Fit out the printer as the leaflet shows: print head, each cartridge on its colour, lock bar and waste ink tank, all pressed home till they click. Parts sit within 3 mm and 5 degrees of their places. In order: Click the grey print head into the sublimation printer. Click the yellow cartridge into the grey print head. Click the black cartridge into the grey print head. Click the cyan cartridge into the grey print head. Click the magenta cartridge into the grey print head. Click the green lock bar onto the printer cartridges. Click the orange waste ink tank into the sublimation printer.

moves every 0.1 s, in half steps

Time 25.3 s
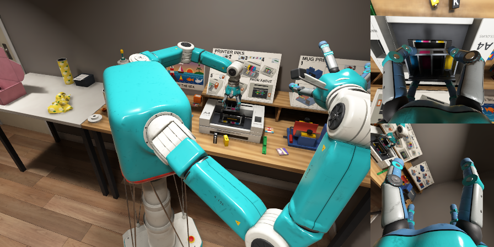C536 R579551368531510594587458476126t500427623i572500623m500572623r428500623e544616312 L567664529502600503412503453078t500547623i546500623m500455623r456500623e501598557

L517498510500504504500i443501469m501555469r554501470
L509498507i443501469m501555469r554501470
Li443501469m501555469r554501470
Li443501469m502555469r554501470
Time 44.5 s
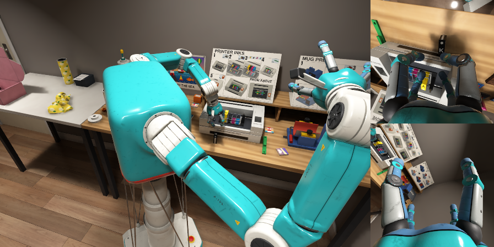C536 R579551369531510595587458476126t500427623i572500623m500572623r428500623e544616312 L542676500525596510421526445046t500530623i529500623m500471623r471500623e496608559

L482538462538486518500
L490532481538488516500
L495526490529490511500
L498520496519494506500
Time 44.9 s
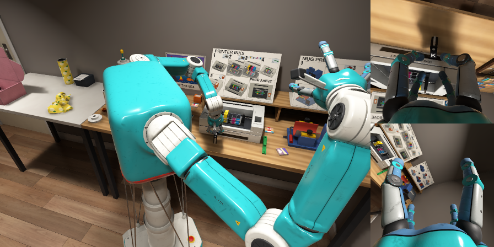C536 R579551368531510595587458476126t500427623i572500623m500572623r428500623e544616312 L540683496513593536422532445046t500530623i530500623m500471623r471500623e509613543

L498512498513498505500
L498506498
hold
L498500500500498500500
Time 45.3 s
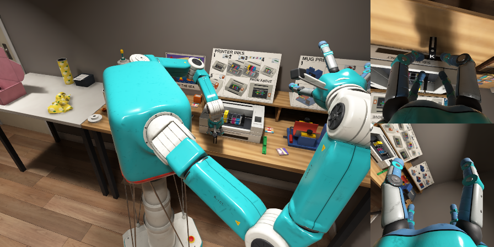C536 R579551368531510595587458476126t500427623i572500623m500572623r428500623e544616312 L540685496511591539422532446046t500530623i530500623m500471623r471500623e511615540

hold
hold
hold
L500508502500502500500
L500518504500504500500
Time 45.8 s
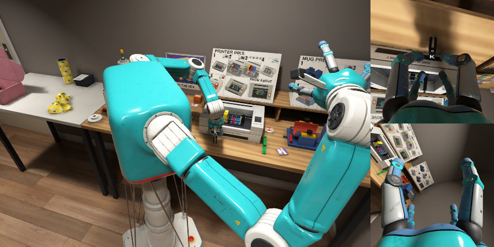C536 R579551368531510595587458476126t500427623i572500623m500572623r428500623e544616312 L540686497511591539422532446046t500530623i530500623m500471623r471500623e511615540

L501530508500506502500
L501538514
L502540516500504500500
L504538516
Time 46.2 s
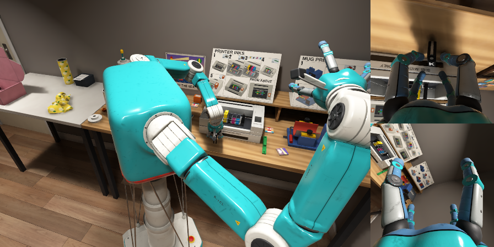C536 R579551368531510595587458476126t500427623i572500623m500572623r428500623e544616312 L541694499511591539420532449046t500530623i530500623m500471623r471500623e510619540

L501530512
L501520508
L500510504
L500504502t500496500i496500500m500505500r505500500
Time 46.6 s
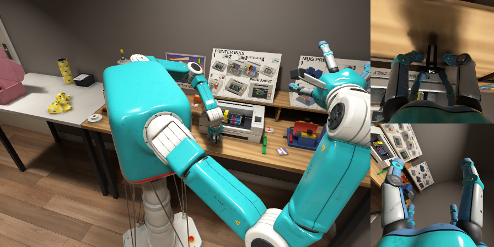C536 R579551368531510595587458476126t500427623i572500623m500572623r428500623e544616312 L542699501511591539420532449046t500530623i530500623m500471623r471500623e509621540

L500502502t500488500i488500500m500512500r512500500
Lt500488500i488500500m500513500r513500500
L498500500t500495499i494500498m500507498r507500498
L498500500t500485492i477500487m500524486r524500486
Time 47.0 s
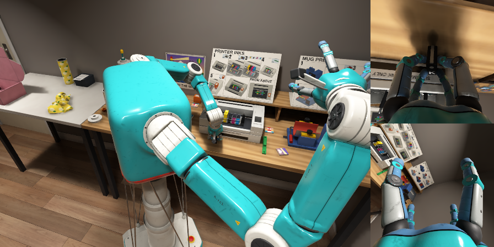C536 R579551368531510595587458476126t500427623i572500623m500572623r428500623e544616312 L542700502511591539420532449029t500521624i522500624m500478624r479500624e509621540

Lt500473480i461500469m500539468r539500468
Lt500467473i456500459m500544457r544500457
Li457500458m500544456r544500455
hold
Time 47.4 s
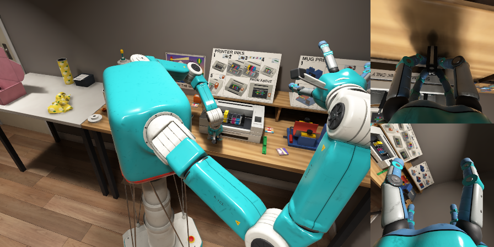C536 R579551368531510595587458476126t500427623i572500623m500572623r428500623e544616312 L542700502511591539420532449024t500518621i520500622m500481622r481500622e508621540

hold
L497496492t500469475m500544455
L495494484
L492494477
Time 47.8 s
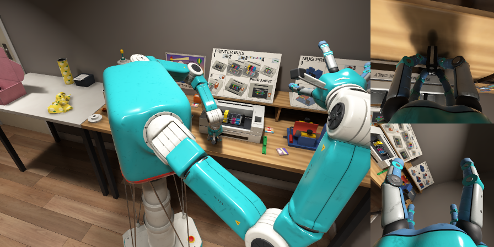C536 R579551368531510595587458476126t500427623i572500623m500572623r428500623e544616312 L541700499511591539420532449024t500518621i520500622m500481622r481500622e509622539

L491494471
L492498475
L494500482
L495500490
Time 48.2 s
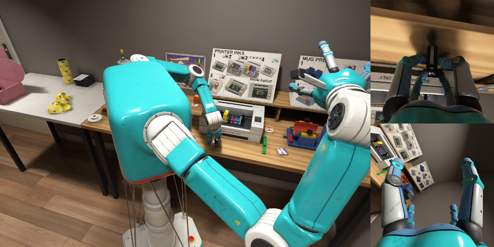C536 R579551368531510595587458476126t500427623i572500623m500572623r428500623e544616312 L540700495511591539420532449024t500518621i520500622m500481622r481500622e510623536

L498500496t500475483i463500471m500538469r538500469
Lt500491495i485500493m500516492r516500492
Lt500501500i501500500m500499500r499500500
Lt500502500i502500500m500498500r498500500
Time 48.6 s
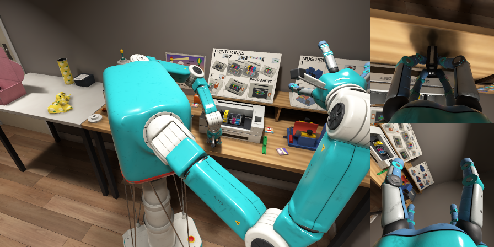C536 R579551368531510595587458476126t500427623i572500623m500572623r428500623e544616312 L540700495511591539420532449028t500520622i521500622m500479623r479500623e511623536

Lt500502500i503500500m500497500r497500500
Lt500503500i503500500m500496500r496500500
Lt500514501i513500500m500486500r485500500
Lt500517501i516500500m500485500r485500500
Lt500511501i510500501m500490500r490500500
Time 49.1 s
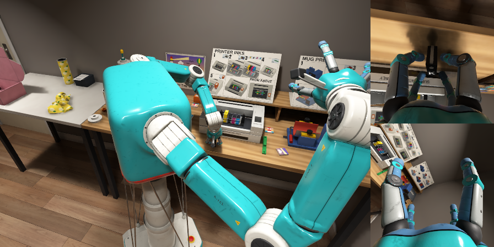C536 R579551368531510595587458476126t500427623i572500623m500572623r428500623e544616312 L540700495511591539420532449052t500533623i532500622m500468623r468500623e511623536

Lt500503500m500496500
L498496500498500502500
L498494500488500503500t500499500
L500490502478500506500
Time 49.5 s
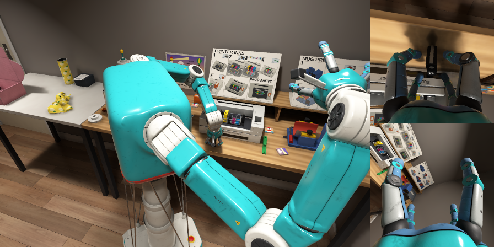C536 R579551368531510595587458476126t500427623i572500623m500572623r428500623e544616312 L540700494510593536420529448059t500536623i536500623m500464623r464500623e510623537

L500488504469500509500
L499488506461500512500e463498554
L498490504463500512500e462504548
L498492504471500509500t500497500i496500500m500504500r504500500
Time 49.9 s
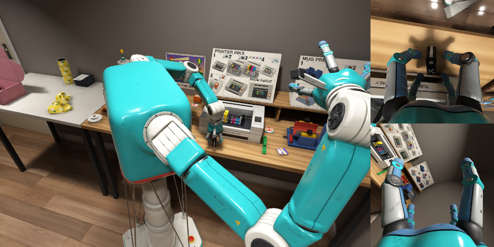C536 R579551369531510595587458476126t500427623i572500623m500572623r428500623e544616312 L540698495503599510418508443058t500536623i536500623m500464623r464500623e503622548

L500494502480500506500t500496500i495500500
L500496500488500503500t500492500i491500500m500508500r508500500
L500498500t500489500i488500500m500511500r511500500
L498500500t500489500i488500500m500511500r511500500
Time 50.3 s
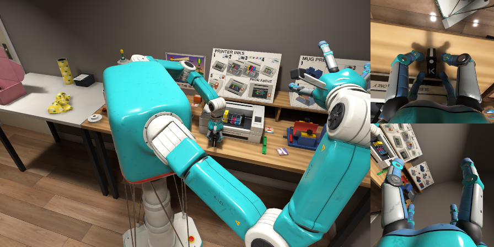C536 R579551368531510595587458476126t500427623i572500623m500572623r428500623e544616312 L540697495500600500418500442043t500527623i528500623m500471623r471500623e500622551

L498502500t500489500i488500500m500512500r512500500
Lt500496499i493500497m500506498r506500498
L498500500t500483491i473500484m500525486r525500486
Lt500471478i459500464m500540466r539500467
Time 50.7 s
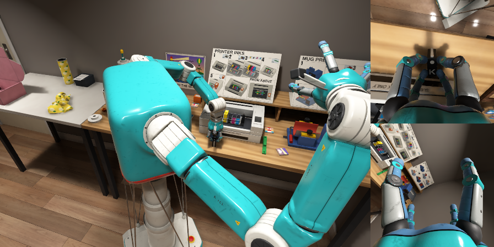C536 R579551368531510595587458476126t500427623i572500623m500572623r428500623e544616312 L540698495500600500418500442027t500520622i520500623m500480622r480500622e500622551

Lt500466472i456500455m500543458r543500458
Lt500468474i456500456
hold
L500486500m500543458
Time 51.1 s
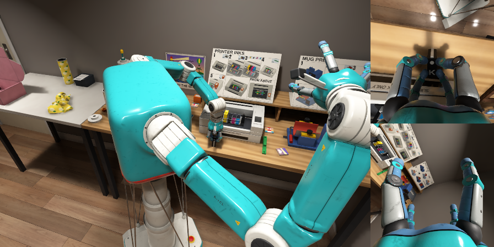C536 R579551368531510595587458476126t500427623i572500623m500572623r428500623e544616312 L540698495500600500418500442024t500518621i520500622m500480622r481500621e500623551

L500470500
L500450500500496500500
L500432500500488498500
L500420500500466496500
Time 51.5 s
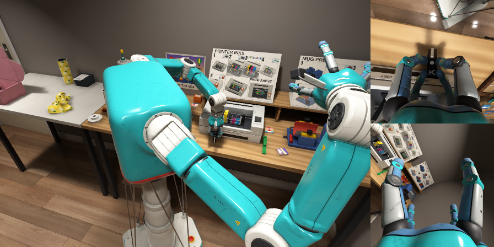C536 R579551368531510595587458476126t500427623i572500623m500572623r428500623e544616312 L540688495501600500421501439024t500518621i520500622m500480622r481500621e500617553

L500418502497442494500
L501424506495426490500
L503432508495420488500
L509438513495416488500
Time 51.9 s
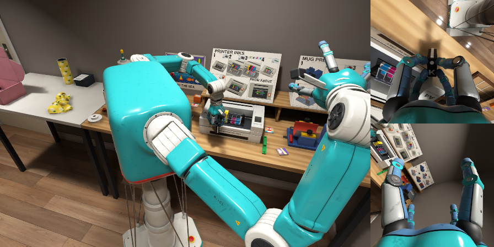C536 R579551369531510595587458476126t500427623i572500623m500572623r428500623e544616312 L541672496507600499461502408024t500518621i520500622m500480622r481500621e498611557

L514442519493416491500
L519448526491416495500
L523454534492416497500
L528464542492416499500t500470476m500543457
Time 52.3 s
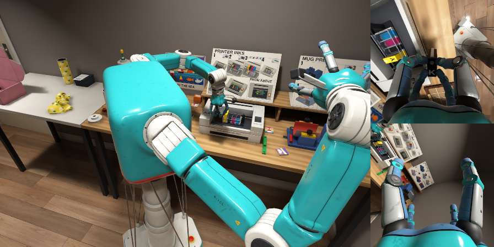C536 R579551369531510595587458476126t500427623i572500623m500572623r428500623e544616312 L545661502512599500524497403024t500518621i520500622m500480622r481500621e496608560

L532472545492416499500
L535482549492416497500
L537492549492416497500
L537498551492416501500
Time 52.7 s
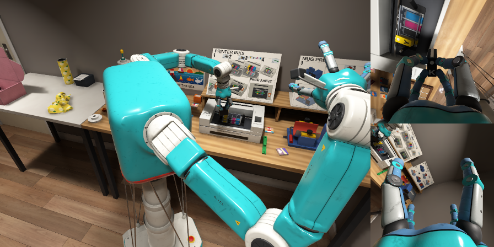C536 R579551368531510595587458476126t500427623i572500623m500572623r428500623e544616312 L553657513513599501577491437024t500518621i520500622m500480622r481500621e494608561

L537500551490416503500
L537500549492416505500
L535504549493418509500
L532506543493426509500
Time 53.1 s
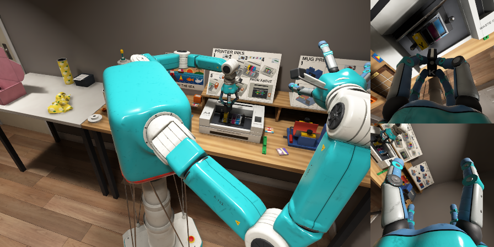C536 R579551368531510595587458476126t500427623i572500623m500572623r428500623e544616312 L561658524506600501600494496024t500518621i520500622m500480622r481500621e496609560

L528510540495434509500
L521510530497446506500
L516510521498458504500
L509508513500472502500
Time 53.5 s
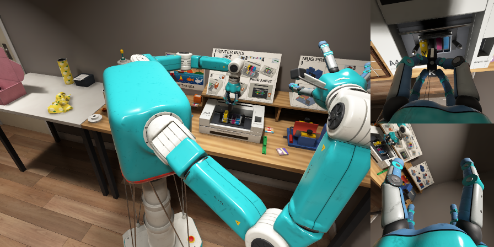C536 R579551369531510595587458476126t500427623i572500623m500572623r428500623e544616312 L566661531501600498593500538024t500518621i520500622m500480622r481500621e498610557

L505504508500484500500
L500502504500492500500
hold
hold
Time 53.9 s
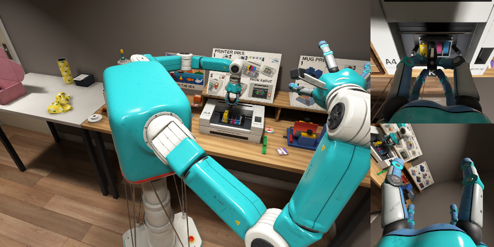C536 R579551368531510595587458476126t500427623i572500623m500572623r428500623e544616312 L567662532500600499589501545024t500518621i520500622m500480622r481500621e499611556

hold
hold
L500502500
L500508502498500502500
L498516502
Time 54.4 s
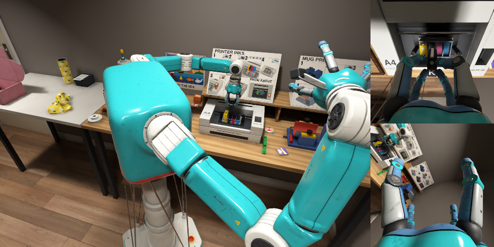C536 R579551368531510595587458476126t500427623i572500623m500572623r428500623e544616312 L567664532499600498589502545024t500518621i520500622m500480622r481500621e499611556

L498522502500500502500
L498526500
L498528498
L498526500
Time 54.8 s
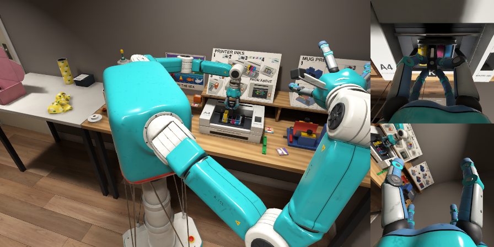C536 R579551368531510595587458476126t500427623i572500623m500572623r428500623e544616312 L567670532498600498589502545024t500518621i520500622m500480622r481500621e499614555

L498522500t500470477i456499455m501543456r542499459
L498516502
L500512502
L500512502
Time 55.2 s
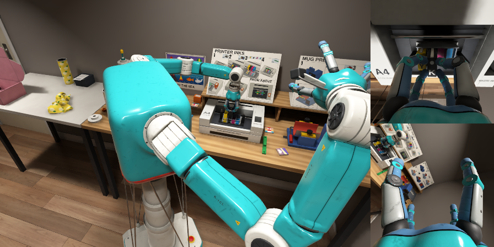C536 R579551368531510595587458476126t500427623i572500623m500572623r428500623e544616312 L567674533499600498589502545024t500518621i520500622m500480622r481500621e499616555

L498512500
L498510500
L500510500
hold
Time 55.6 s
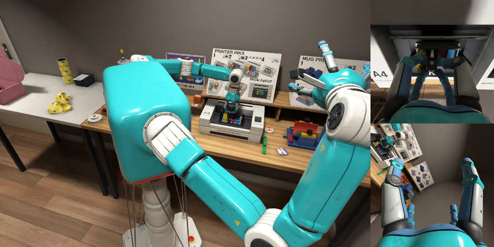C536 R579551368531510595587458476126t500427623i572500623m500572623r428500623e544616312 L567677533498600498589502545024t500518621i520500622m500480622r481500621e499617554

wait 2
Li456499455m501543456r542499460
L500498500i456499455m501543456r542499460
Li456499455m501543456r542499460
L500496500500500500500t500476484i462499469m501537469r536499472
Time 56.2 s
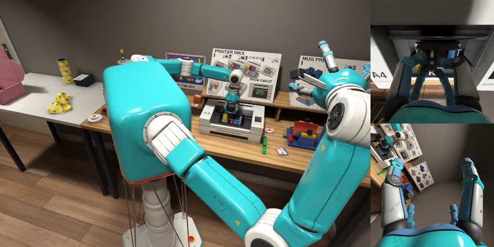C536 R579551368531510595587458476126t500427623i572500623m500572623r428500623e544616312 L567677533498600498589502545024t500518621i520500622m500480622r481500621e499618554

Lt500491496i484500493m501515493r515500494
Lt500501500i501500500m500499500r499500500
Lt500502500i502500500m500498500r498500500
Lt500502500i503500500m500497500r497500500
Lt500502500i503500500m500497500r497500500
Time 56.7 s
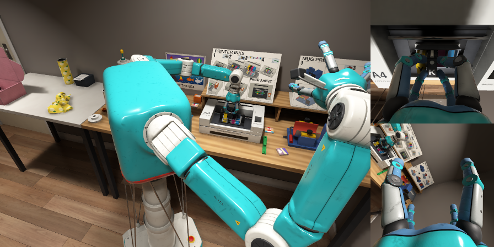C536 R579551368531510595587458476126t500427623i572500623m500572623r428500623e544616312 L567677533498600498589503545032t500522622i523500623m500477622r477500622e499617554

hold
Lt500501499m500498500r498500500
L498498498t500501499m500499500r499500500
hold
L498496498
L498484500t500499501
L500472500t500500501i502500500
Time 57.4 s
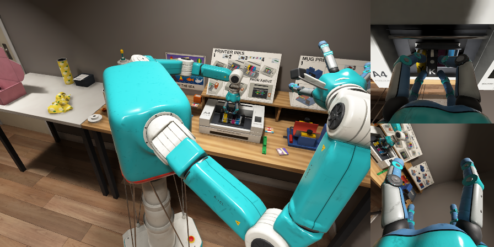C536 R579551369531510595587458476126t500427623i572500623m500572623r428500623e544616312 L567676533498600498589503545035t500523621i524500623m500475622r476500622e499617554

L504474498498500496500t500502501m500499500r499500500
L509484493495500494500t500503501i502500500m500498501r498500501
L517494488495500490500t500503501i502500500m500498501r497500501
L521500486495500488500t500503501m500498501
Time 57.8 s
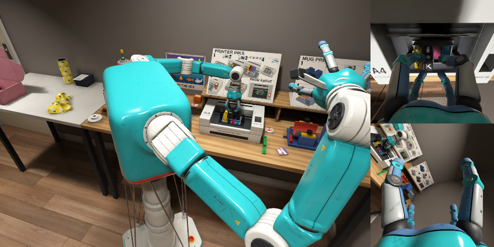C536 R579551369531510595587458476126t500427623i572500623m500572623r428500623e544616312 L570673531503600495589500545038t500525622i527500623m500474623r474500623e499616554

L511506493495500490500
L502510498497500494500m500499500
L498512500
L498512500
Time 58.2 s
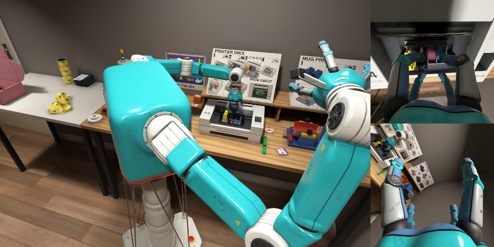C536 R579551369531510595587458476126t500427623i572500623m500572623r428500623e544616312 L572675530507600493589497545041t500527623i527500623m500473623r473500623e499618554

L496514500i500500501
L496520500
L496524500i501500501
L494528501498500500500m500497501
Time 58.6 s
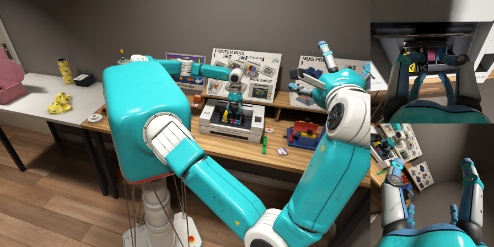C536 R579551368531510595587458476126t500427623i572500623m500572623r428500623e544616312 L572676530508600494589496545040t500527623i526500622m500474622r473500623e499618554

L494528501i502500502m500497502
hold
Lm500497503
Li503500503m500496503
Lm500496504
L492528499i503500503m500495504
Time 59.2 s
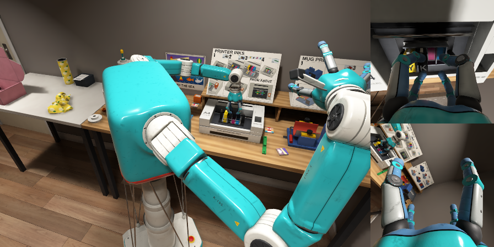C536 R579551368531510595587458476126t500427623i572500623m500572623r428500623e544616312 L572676530508599493589496545040t500527623i527500622m500474621r473500623e499618554

L490528499
L492520501i505500503
L490522501i506500503
Lm500494502
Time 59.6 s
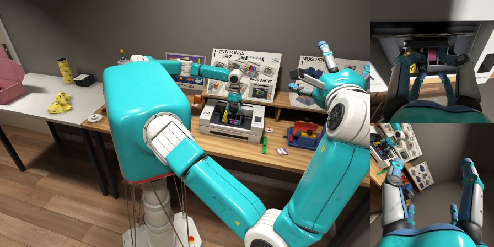C536 R579551368531510595587458476126t500427623i572500623m500572623r428500623e544616312 L571677530508599493589496545040t500527623i525500622m500474623r473500623e498619554

Li507500503
L494522501
L496522500i508500503m500493502
Li509500504
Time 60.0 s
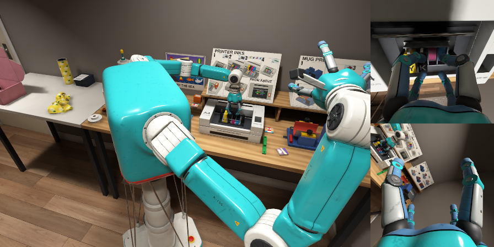C536 R579551368531510595587458476126t500427623i572500623m500572623r428500623e544616312 L571677530508599493589496545041t500527623i525500622m500474623r473500623e498619554

L496522500
Li510500504m500492502
hold
L496518500i511500504
L498498500
L500474500500500500500t500504500i516500504m500487502r496500500
L500448500500498498500t500508500i521500502m500489500r492500500
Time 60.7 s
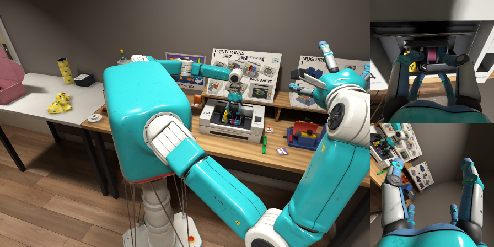C536 R579551369531510595588458476126t500427623i572500623m500572623r428500623e544616312 L572675530507600494589497545049t500528623i534500626m500466625r472500623e499617554

L498428498501496494500i507500498m500496498r492500500
L496412498507490485500i498500497m500501498
L496400502510482477500i493500498m500503499
L496396504509476473500
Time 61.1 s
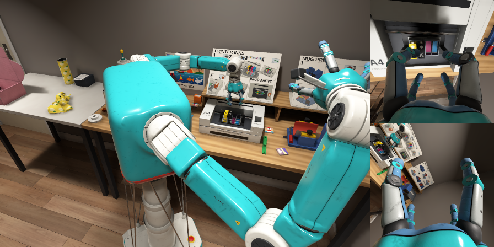C536 R579551368531510595587458476126t500427623i572500623m500572623r428500623e544616312 L571657530518598499584485552059t500535623i538500624m500463623r465500623e496609559

L495398507509474469500
L495398513509474467500
L494402523509474467500
L493406533507474465500
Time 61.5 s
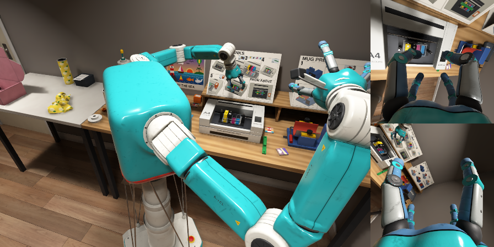C536 R579551368531510595587458476126t500427623i572500623m500572623r428500623e544616312 L571635534540591511566463565058t500535623i536500624m500464623r464500623e490601565

L490412539505476465500
L488422545503478468500
L489436549501482470500
L490454545502486476500
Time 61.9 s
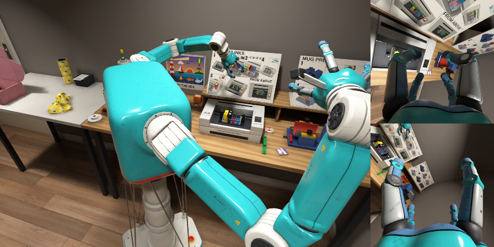C536 R579551368531510595587458476126t500427623i572500623m500572623r428500623e544616312 L569618544558578522543447573058t500535623i536500624m500464623r464500623e480596571

L491468537502490482500
L495480527501494488500
L496488516499496492500
hold
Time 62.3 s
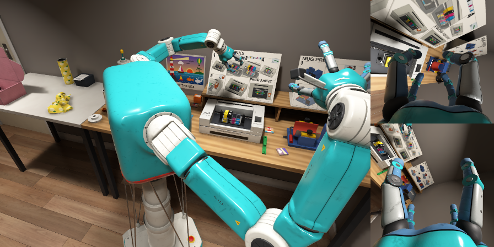C536 R579551368531510595587458476126t500427623i572500623m500572623r428500623e544616312 L568613550565572526533443575058t500535623i536500624m500464623r464500623e475595573

L498496502500498498500
hold
hold
B500500499
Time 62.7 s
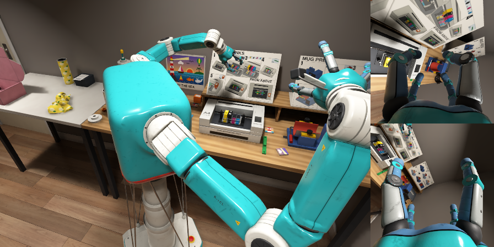C536 R579551368531510595587458476126t500427623i572500623m500572623r428500623e544616312 L568613550565571526532443575058t500535623i536500624m500464623r464500623e475595573

B500500493
B500500480
B500500465
L498496496 B500499453
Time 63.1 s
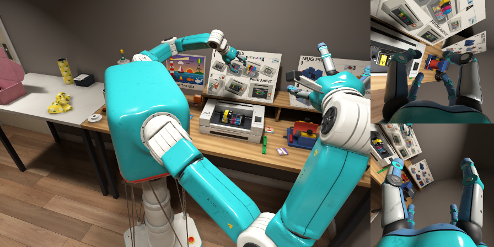C536 R575551363536510593586458471126t500427623i572500623m500572623r428500623e538616309 L574613545567571523536443574058t500535623i536500624m500464623r464500623e482595573

R498498496 B500497443
L504498498500502500500 B500496435
B500495430
B500492429
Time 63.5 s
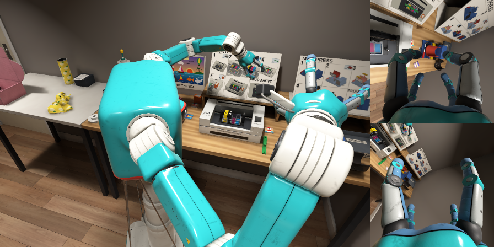C536 R560551344553510584579458455126t500427623i572500623m500572623r428500623e513616298 L594612523570571509550443565058t500535623i536500624m500464623r464500623e509595568

R500498498 B499490431
B498488435
L498498500 B498485441
R498498502 B498483450
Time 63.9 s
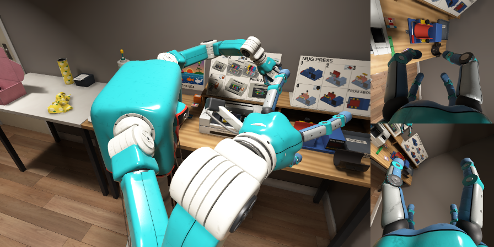C536 R540551327569510572568458440126t500427623i572500623m500572623r428500623e485616292 L611612496570571495562443553058t500535623i536500624m500464623r464500623e537595557

B497481461
L500498502 B496480473
R498496504 B496479483
L494496503 B493478492
